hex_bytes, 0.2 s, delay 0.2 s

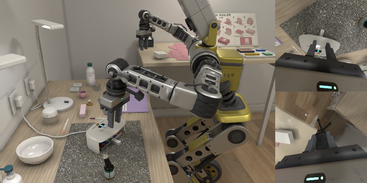R 42 395 1559, 0 100 0, -62 0 -78, 35. L -85 462 745, -10 99 7, -53 1 -85, 31. Base. Camera 1314, 0 42 91, 100 0 0

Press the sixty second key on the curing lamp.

800800800800800800AE97817FA7F97FF853801B7F800800800
